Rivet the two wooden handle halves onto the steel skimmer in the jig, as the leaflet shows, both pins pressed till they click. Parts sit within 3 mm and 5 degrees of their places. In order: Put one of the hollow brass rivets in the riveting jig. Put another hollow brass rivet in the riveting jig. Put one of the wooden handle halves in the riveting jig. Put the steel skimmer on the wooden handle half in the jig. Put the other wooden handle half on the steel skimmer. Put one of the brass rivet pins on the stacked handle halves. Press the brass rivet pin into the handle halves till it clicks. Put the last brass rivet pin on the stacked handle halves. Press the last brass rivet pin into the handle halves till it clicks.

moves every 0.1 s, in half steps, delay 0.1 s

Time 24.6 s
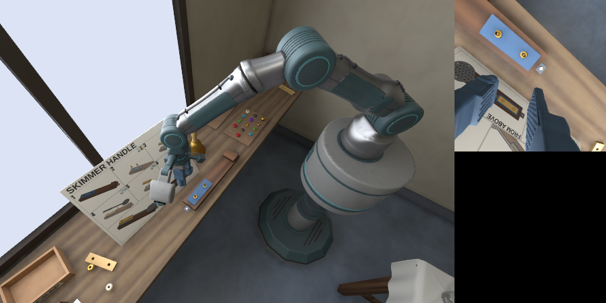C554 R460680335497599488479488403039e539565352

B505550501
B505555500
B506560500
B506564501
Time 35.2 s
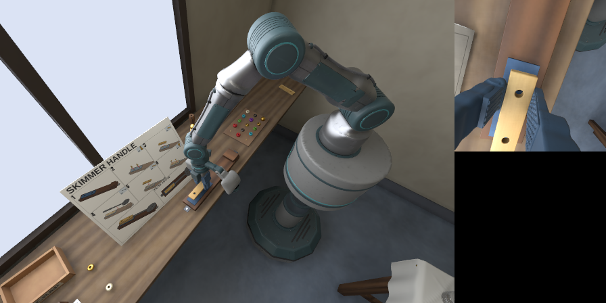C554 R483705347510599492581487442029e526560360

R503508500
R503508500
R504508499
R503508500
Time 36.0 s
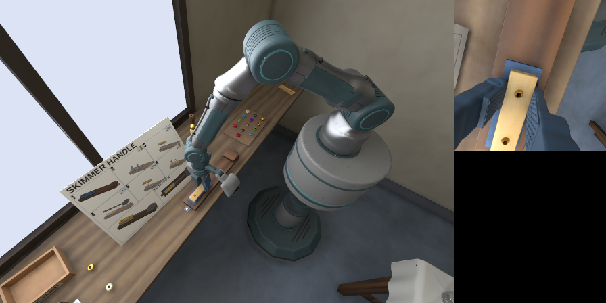C554 R483710347510599492581487442029e524564359

R503510500
R503506500
R503498500
hold
hold
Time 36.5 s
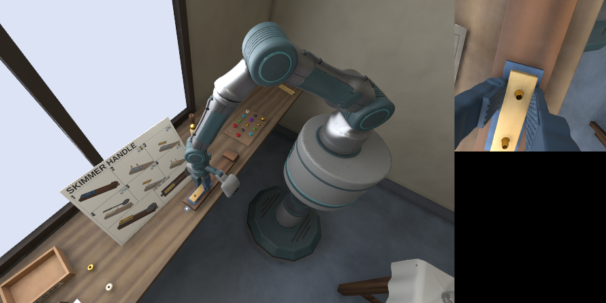C554 R483711347510599492581487442029e524565359

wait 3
R503498500500500500510
R503498500498500501508
hold
R503498500500500500500
hold
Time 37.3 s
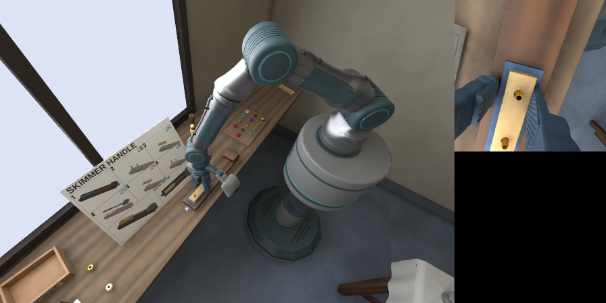C554 R483711347510599492581487442037e524565360

hold
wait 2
R506482498
R508464497500500500487
R506438501
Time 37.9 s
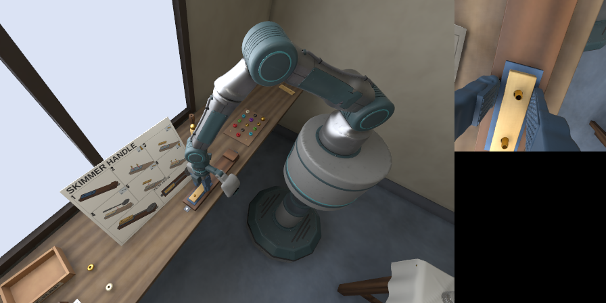C554 R484709347510599492581487442037e525562360

R505416506
R507396527
R509388550500498500500
R512396578
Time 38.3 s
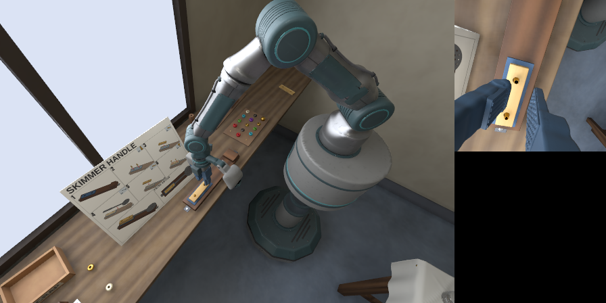C554 R485691351509599492581488443024e535547364

R515414597499498498500
R519436614
R521452624500498497500
R522468629
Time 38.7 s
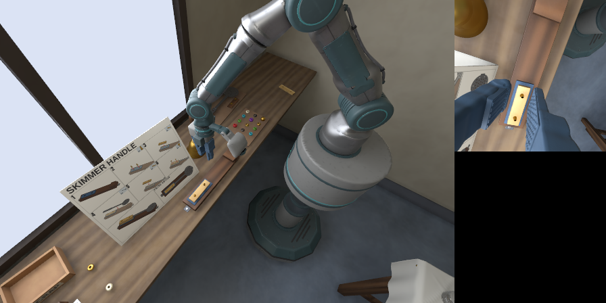C554 R488674372510599491582487444024e544537378

R521478632
R522490633502498499500
R521496636
R522502635502498499500
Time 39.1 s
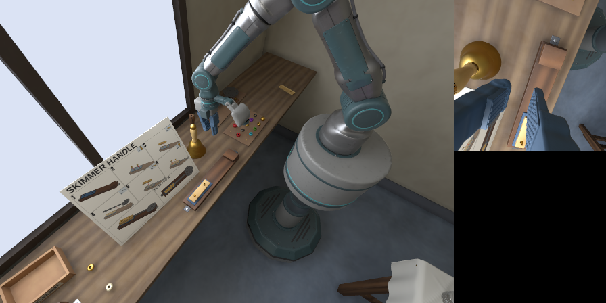C554 R492670400511599491582486445024e547536392

R522506635
R523512634502498499500
R521514635
R522518634502498499500
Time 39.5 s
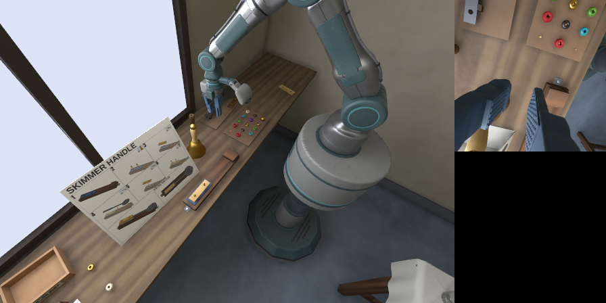C554 R496672428511599491583485446024e548541407

R521522633
R520528633
R520534630502498499500
R521542627
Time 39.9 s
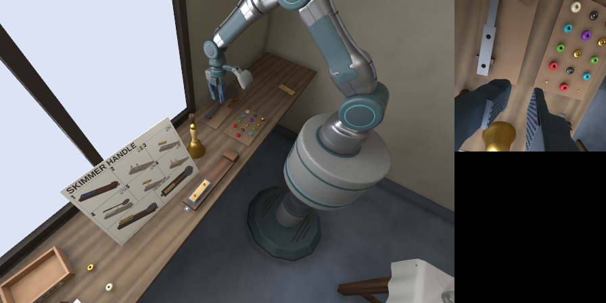C554 R500677456512599490583485447024e548550423

R521550625
R519564616503498501500
R517578605
R513588580
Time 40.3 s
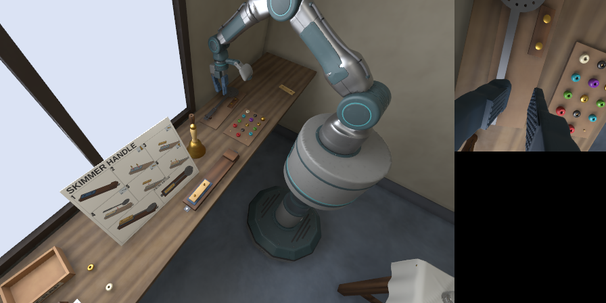C554 R504689482513599490584484448024e548567438

R510590553
R505574527503498501500
R504550510
R501524502
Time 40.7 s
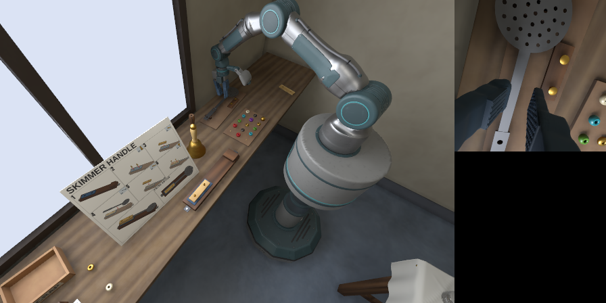C554 R505705492513599491584484449024e547581445

hold
hold
R501500497
hold
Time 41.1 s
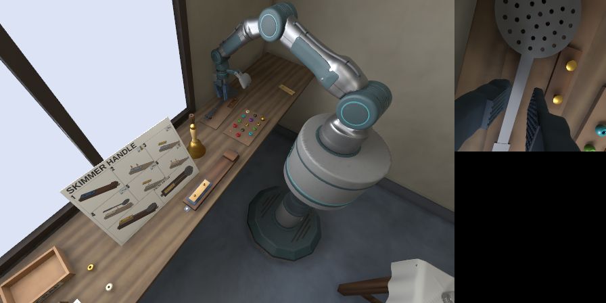C554 R505707493513599491584485449024e546582445

hold
R501498497
R500498496
hold
R501498497
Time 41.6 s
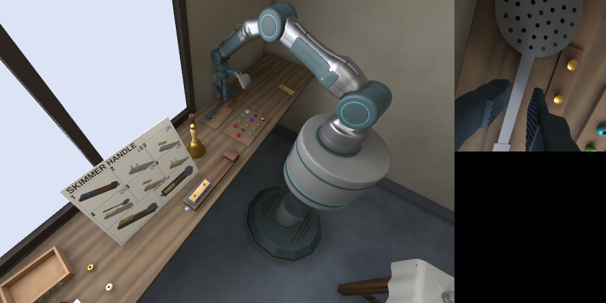C554 R505708492513599491584485449024e546582445

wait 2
R502516499
R500532500
R498534501
R496522500502500499500
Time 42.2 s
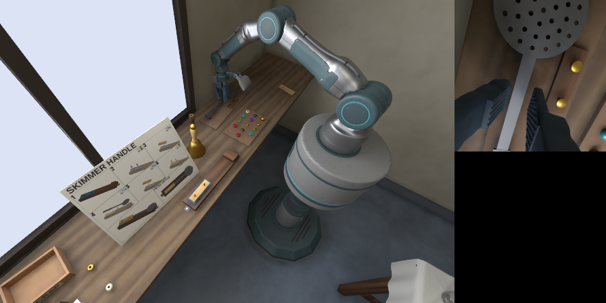C554 R505713492513599491584484449024e545587446

R499510498
R501502497
hold
R502498499500500500476
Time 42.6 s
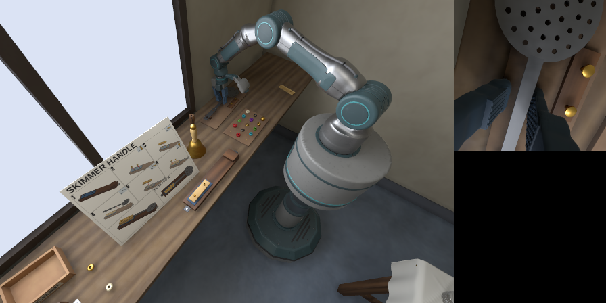C554 R504715493513599492584484449024e545588446

hold
hold
hold
hold
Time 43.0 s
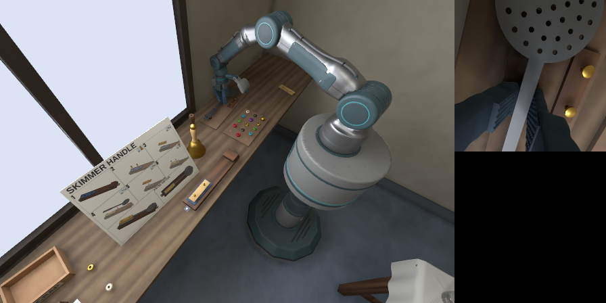C554 R504715493514599492584484449015e545589446

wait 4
R502494499
hold
hold
R501496497
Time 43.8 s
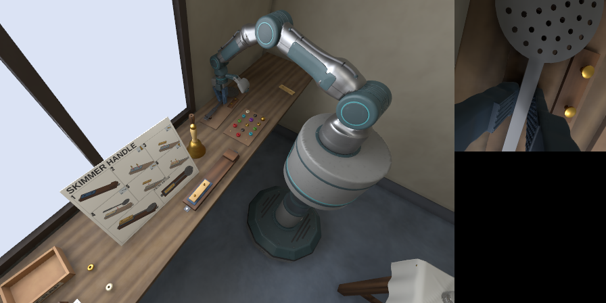C554 R504715493513599492584484449014e545588446

R499494498
R501478497
R503458493
R511442477
R523436453
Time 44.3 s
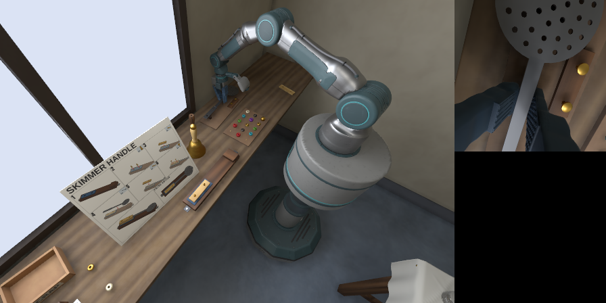C554 R505710492513599492584484449014e546581444

R539444422500502500500
R551458396
R558474381499502498500
R558484378
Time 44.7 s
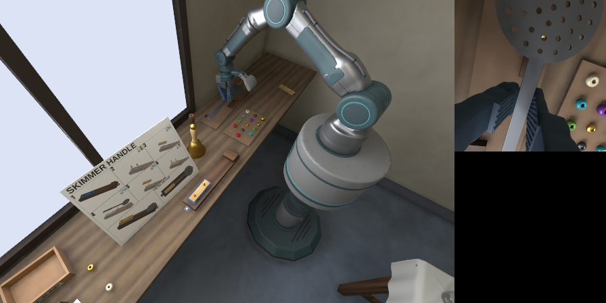C554 R513700474512599492584486448014e549561435

R556490375499502498500
R550492373
R537492369497502499500
R523494366496502498500
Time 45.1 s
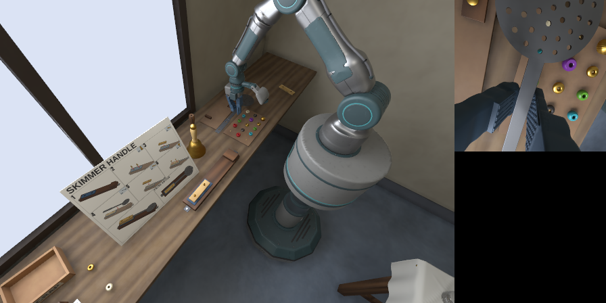C554 R524699448512599493583486447015e550549423

R505494365
R491494367499502498500
R473494369
R460494372497502499500
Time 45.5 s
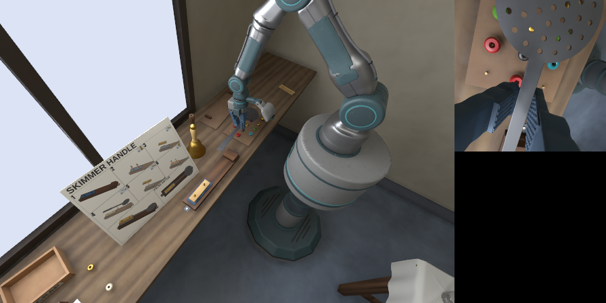C554 R524698420513599492582485445015e544545407

R446494377
R436496381498502501500
R431502382498502501500
R433508386
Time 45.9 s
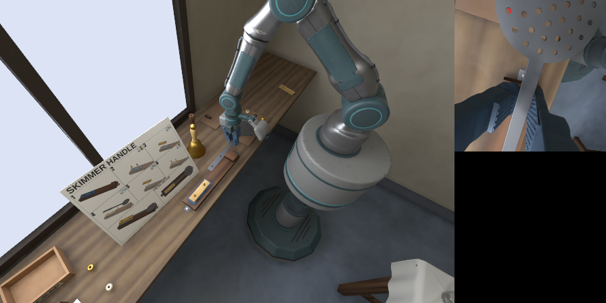C554 R512697394514599492581484444015e537546388

R441522397497502502500
R450532415
R466538445
R483534473
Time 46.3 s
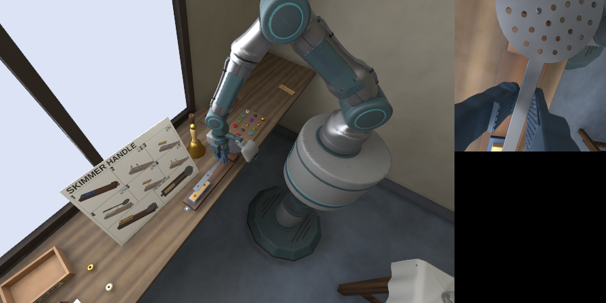C554 R500703374513599491581484443015e529553377

R494520492498502501500
hold
hold
hold
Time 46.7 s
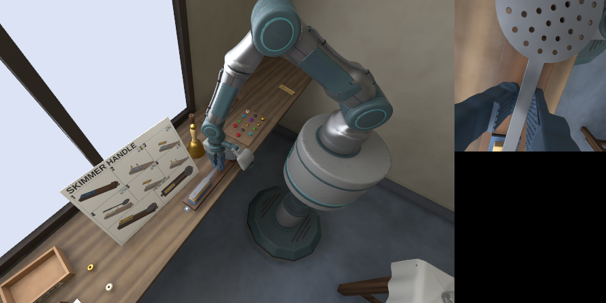C554 R499707372513599490580484443014e528556376

hold
hold
R504498502
hold
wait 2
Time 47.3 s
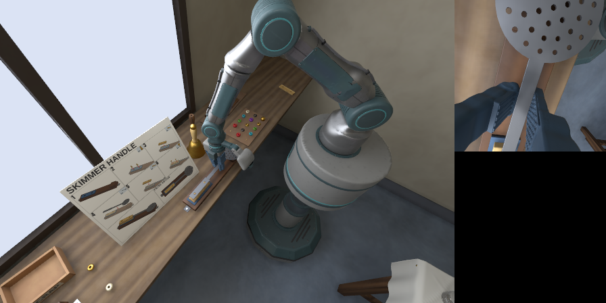C554 R499707372513599490580484443014e528556377

R502498499
R501504502
R501508502
R503508500
R503506500
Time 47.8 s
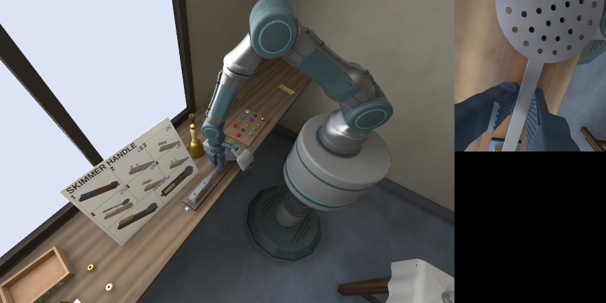C554 R499709372513599490580484443015e527558377

R503508500
R503508500
R503508500
R502504499
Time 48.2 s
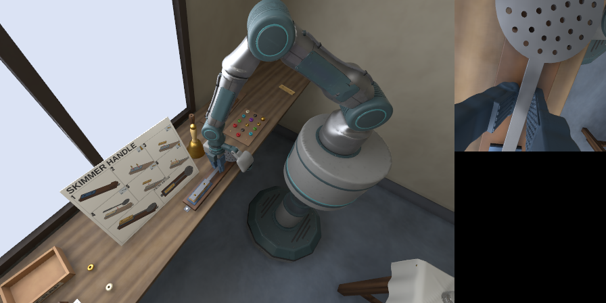C554 R499712372513599490580484443015e525560377

R502500499
hold
hold
R503498500500500500511
hold
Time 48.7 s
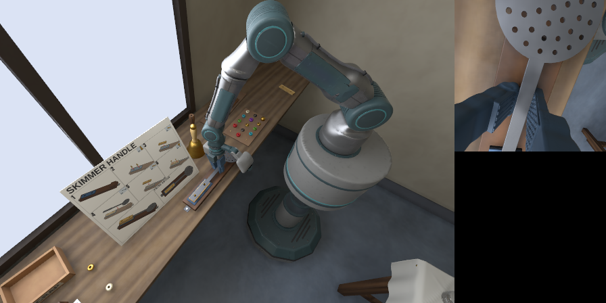C554 R499712372513599490580484443015e525560377

hold
hold
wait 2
E508505
E531520
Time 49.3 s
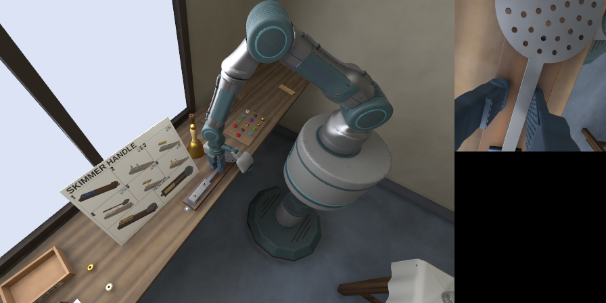C554 R499712372513599490580484443026e525560377

E564541
E598561
E620575
E627579
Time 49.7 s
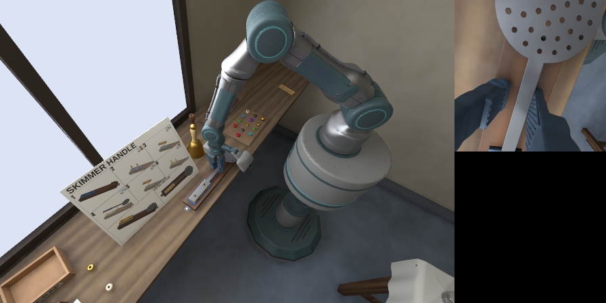C554 R499712372513599490580484443026e525560377

E616572
E588555
E552533
hold
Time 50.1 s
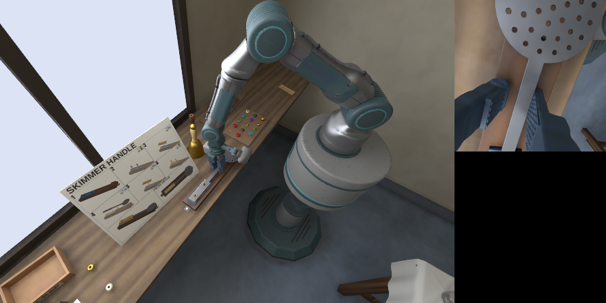C554 R499712372513599490580484443026e525560377

hold
hold
hold
hold
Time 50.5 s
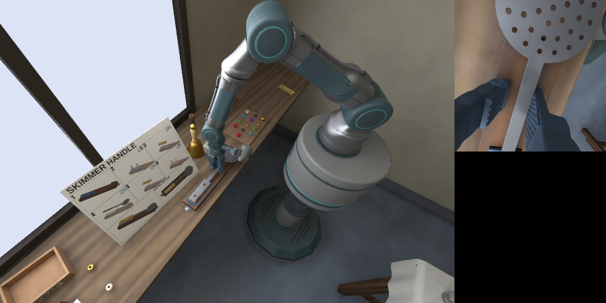C554 R499712372513599490580484443026e525560377

hold
R504482500
R508466498500500500513
R515452508501506502500
R522448523500512500500
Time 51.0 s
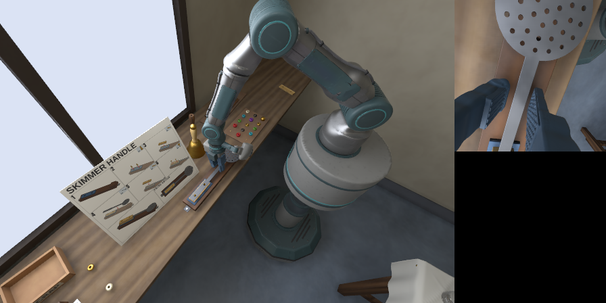C554 R500707372512599490580484441026e528555377

R537450555500520500500
R555458584500528500500
R571468602500534500500
R577476607502536499500
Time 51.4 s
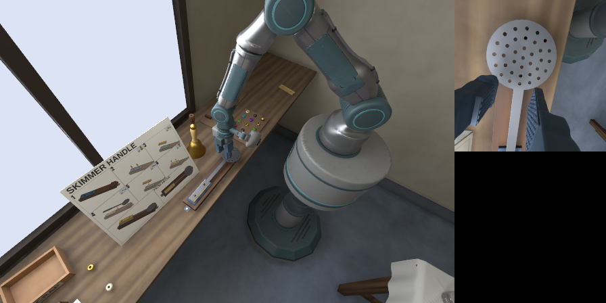C554 R511698388510599488567484427039e537545389

R578482612502536499500
R578486613501536499500
R579490615503536500500
R578490613503536500500
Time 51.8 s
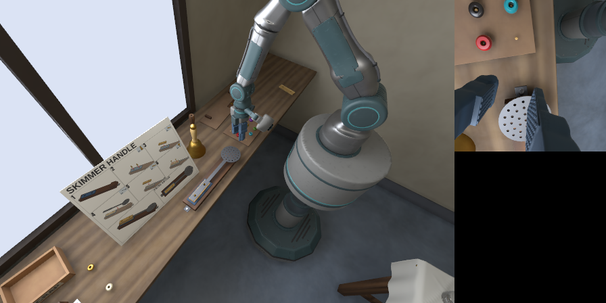C554 R527695412506599486545485412039e548541408

R579492612501536498500
R577494615503536499500
R577496614503536499500
R578496614503536497500
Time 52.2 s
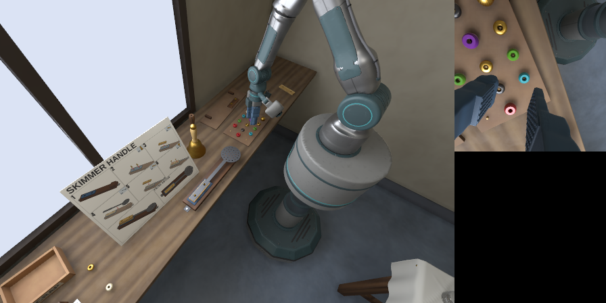C554 R543694436501599485520485403039e562540425

R577498614503536497500
R576500615502536499500
R576500616502536498500
R577500615502536498500
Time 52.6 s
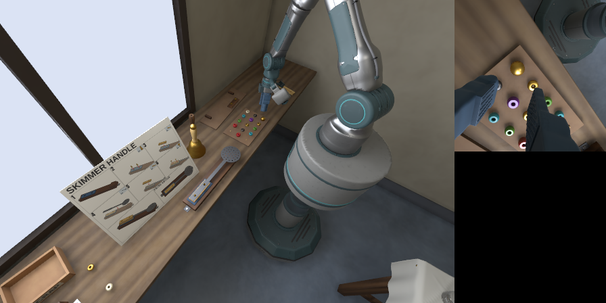C554 R559694461498599485494485401039e578542439

R576502613502536498500
R575504614504536498500
R575506615504536496500
R574508614504536498500
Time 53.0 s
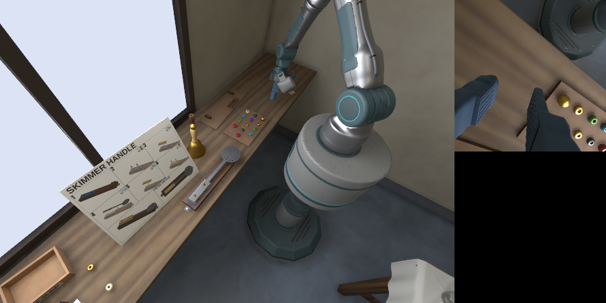C554 R576694485495599487468486406039e591547450

R574512614502536498500
R575516615501536498500
R576522614503536497500
R572528609504536498500
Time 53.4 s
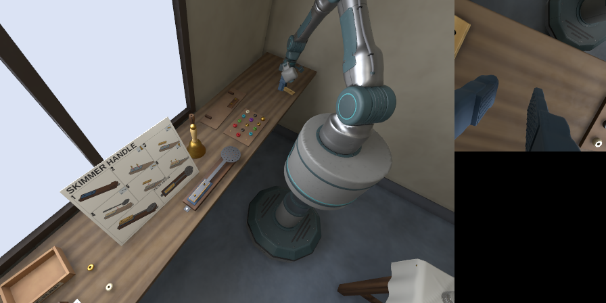C554 R592698510492599488444486418039e603559460

R563538596504534498500
R553548580503530498500
R533548550503522498500
R515540524503514500500
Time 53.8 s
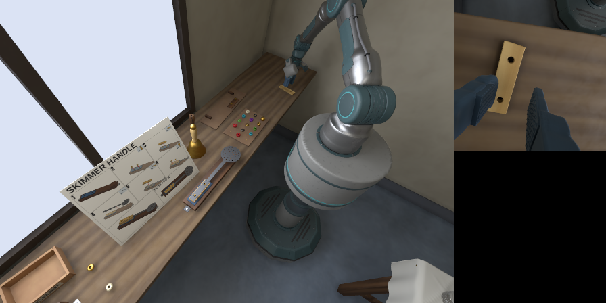C554 R603707527491599490428487432039e610573468

R503522507503506500500
hold
hold
hold
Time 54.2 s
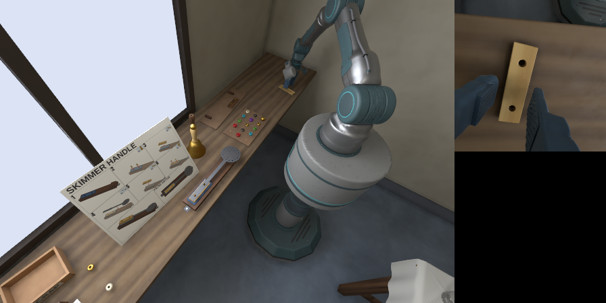C554 R604710528490599492426487434039e611576469

hold
hold
R498496494
hold
hold
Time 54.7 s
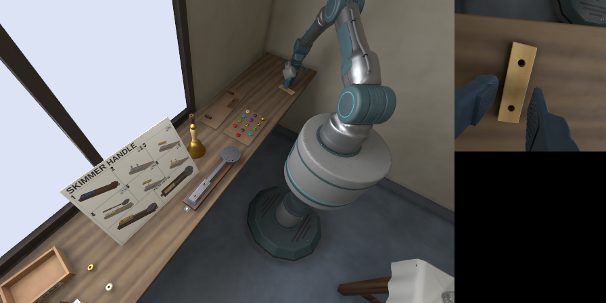C554 R603710528490599492426487434039e611576469

hold
R502506496500494500500
R505518493500490500500
R506524495500492500500
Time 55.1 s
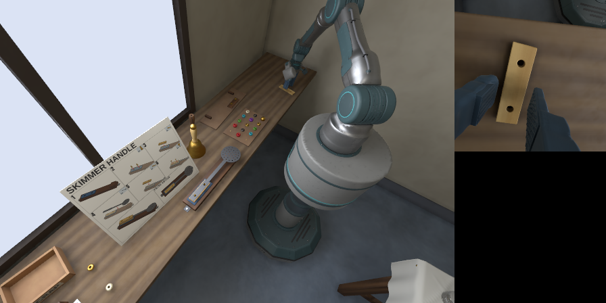C554 R604712527491599491428487431039e611577469

R504524499
R504520499
R504514499
R503504500
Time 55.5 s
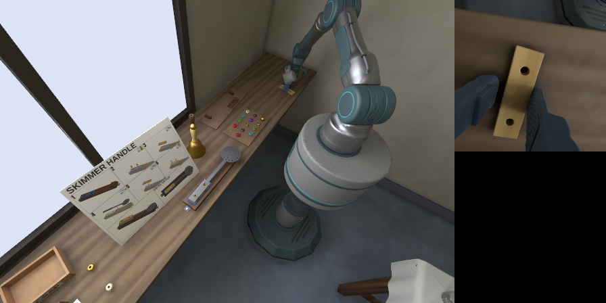C554 R605717528491599491429488430037e611581471

hold
R500504497500500500484
hold
hold
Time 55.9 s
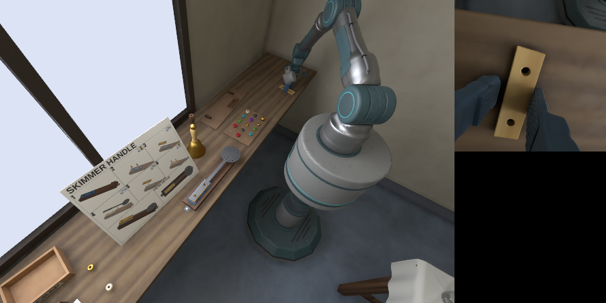C554 R605717528492599492429488430029e611581471

hold
hold
hold
R498482497500498500490
R495462494
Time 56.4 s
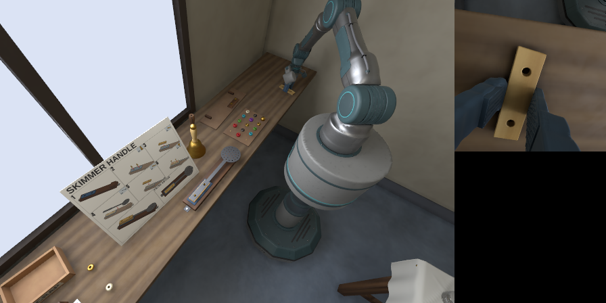C554 R605716528491599491430488430029e611581470

R484438479500490500500
R471430456500482500500
R450432432500478500500
R433442410498474501500
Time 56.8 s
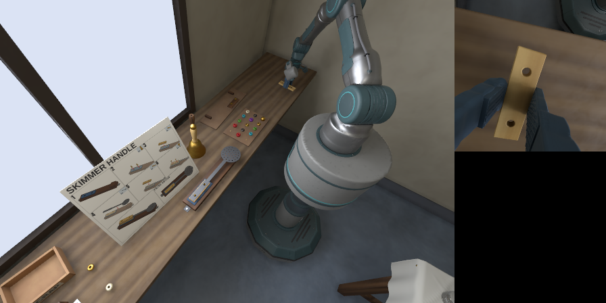C554 R599704520492599491438488423029e607566464

R423454397497472499500
R422464393497472499500
R420472392498472501500
R421476392498472501500
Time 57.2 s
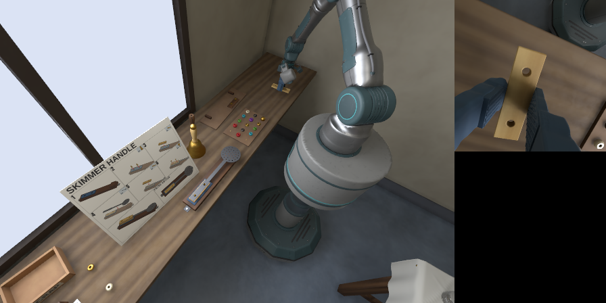C554 R582696498495599490455489412029e596552454

R421480391498472501500
R420482391498472501500
R420484390498472500500
R419486392498472500500
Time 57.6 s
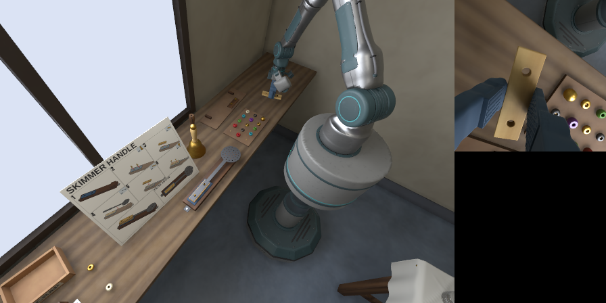C554 R565692475498599489474489404029e583543443

R419490391498472502500
R419490391498472502500
R419492391498474502500
R419492391498474502500
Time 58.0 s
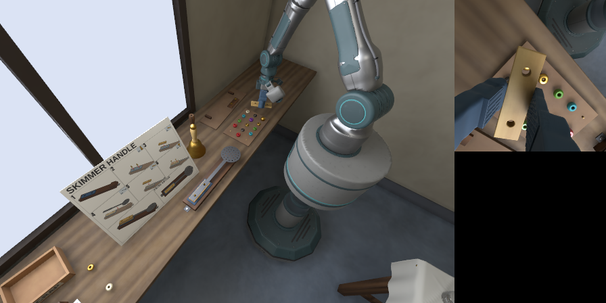C554 R548691453500599489494489401029e570539431

R418494391498472502500
R417494391498472502500
R418494392498472502500
R419496392498472502500
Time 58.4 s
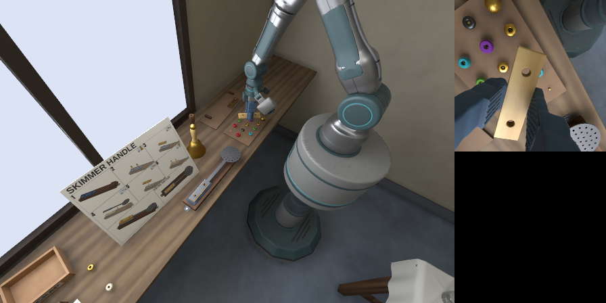C554 R530690430502599489515489402029e557538416

R417496393498472501500
R418496393497472501500
R417498393497472501500
R419500393497472501500
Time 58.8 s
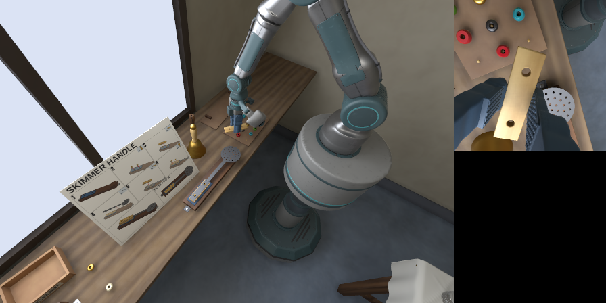C554 R513690407505599489535488407029e546539400

R418500394497472501500
R419500394497472501500
R418502392499474502500
R418504393498474503500
